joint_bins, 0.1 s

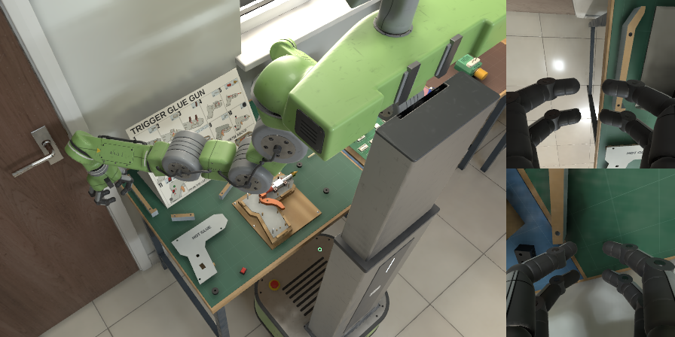R joints 0 0 45 43 24 -93 -43, 577 -215 788, 18 -6 -98, 33 94 0, 27, tips 19 -22 147, 18 21 147, -18 21 147, -18 -21 147. L joints 36 22 47 14 38 -105 88, 515 485 838, 0 -10 -100, 1 -100 10, 21, tips 18 18 130, 18 -19 131, -18 -18 130, -18 18 130. Torso joints 755. Base. Camera -338 608 2009, 46 -36 -81, -62 -79 0

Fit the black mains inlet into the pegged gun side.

134 130 126 127 129 129 121 55 128 128 128 128 128 128 128 128 128 128 128 128 128 128 128 128 128 128 128 42 128 128 128 128 128 128 128 128 128 128 128 128 128 128 128 128
